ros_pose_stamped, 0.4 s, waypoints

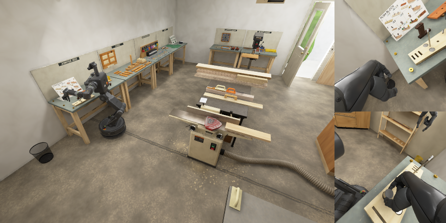R 242 9 904, -24 3 -97, 15 99 0, 13, tips 15 28 124, 15 67 125, 6 45 63, -10 42 56, -22 42 51. L 340 432 1066, 0 0 -100, -88 48 0, 19, tips 15 -23 124, 15 -71 125, 6 -43 74, -10 -40 66, -22 -40 59. Base. Camera -1199 2355 2289, 2 -80 -59, -100 -2 -1
right_pose: {position: {x: 0.2423, y: 0.0088, z: 0.9037}, orientation: {x: -0.074, y: -0.989, z: -0.008, w: 0.124}}
right_gripper: {position: 0.0128}
right_thumb: {thumb_x: 0.0147, thumb_y: 0.0279, thumb_z: 0.1238}
right_index: {index_x: 0.0148, index_y: 0.0668, index_z: 0.1249}
right_middle: {middle_x: 0.0064, middle_y: 0.0446, middle_z: 0.0627}
right_ring: {ring_x: -0.0104, ring_y: 0.0422, ring_z: 0.0560}
right_little: {little_x: -0.0221, little_y: 0.0422, little_z: 0.0506}
left_pose: {position: {x: 0.3404, y: 0.4317, z: 1.0657}, orientation: {x: 0.511, y: -0.859, z: 0.001, w: 0.001}}
left_gripper: {position: 0.0193}
left_thumb: {thumb_x: 0.0149, thumb_y: -0.0227, thumb_z: 0.1243}
left_index: {index_x: 0.0149, index_y: -0.0709, index_z: 0.1252}
left_middle: {middle_x: 0.0063, middle_y: -0.0431, middle_z: 0.0738}
left_ring: {ring_x: -0.0101, ring_y: -0.0402, ring_z: 0.0662}
left_little: {little_x: -0.0217, little_y: -0.0396, little_z: 0.0591}
base: {forward: 0.0000, left: 0.0000, turn_left: 0.000}

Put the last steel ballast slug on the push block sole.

right_pose: {position: {x: 0.2420, y: 0.0090, z: 0.8946}, orientation: {x: -0.074, y: -0.989, z: -0.009, w: 0.125}}
right_gripper: {position: 0.0001}
right_thumb: {thumb_x: 0.0163, thumb_y: 0.0465, thumb_z: 0.1179}
right_index: {index_x: 0.0179, index_y: 0.0494, index_z: 0.1194}
right_middle: {middle_x: 0.0064, middle_y: 0.0446, middle_z: 0.0626}
right_ring: {ring_x: -0.0106, ring_y: 0.0425, ring_z: 0.0558}
right_little: {little_x: -0.0216, little_y: 0.0422, little_z: 0.0505}
left_pose: {position: {x: 0.3405, y: 0.4316, z: 1.0657}, orientation: {x: 0.511, y: -0.859, z: 0.001, w: 0.001}}
left_gripper: {position: 0.0196}
left_thumb: {thumb_x: 0.0155, thumb_y: -0.0225, thumb_z: 0.1243}
left_index: {index_x: 0.0148, index_y: -0.0699, index_z: 0.1252}
left_middle: {middle_x: 0.0061, middle_y: -0.0433, middle_z: 0.0735}
left_ring: {ring_x: -0.0102, ring_y: -0.0402, ring_z: 0.0656}
left_little: {little_x: -0.0218, little_y: -0.0397, little_z: 0.0591}
